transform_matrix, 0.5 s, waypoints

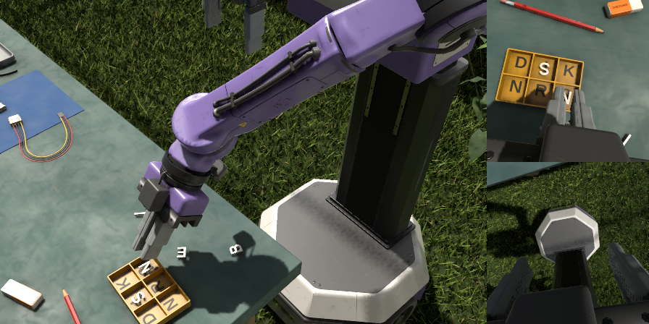R 354 -57 236, 0 0 -100, 0 -100 0, 94. L 642 93 54, 57 -1 -82, -2 -100 0, 11. Camera 822 540 698, -45 -54 -71, -77 64 0
right matrix: 1.000 0.000 0.000 0.354 0.000 -1.000 0.000 -0.057 0.000 0.000 -1.000 0.236; gripper: 0.094
left matrix: 0.822 -0.021 0.569 0.642 -0.017 -1.000 -0.012 0.093 0.569 0.000 -0.822 0.054; gripper: 0.011

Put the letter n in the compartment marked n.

right matrix: 1.000 0.000 -0.001 0.354 0.000 -1.000 0.000 -0.057 -0.001 0.000 -1.000 0.236
left matrix: 0.822 -0.017 0.569 0.650 -0.013 -1.000 -0.010 0.093 0.569 0.001 -0.822 0.042
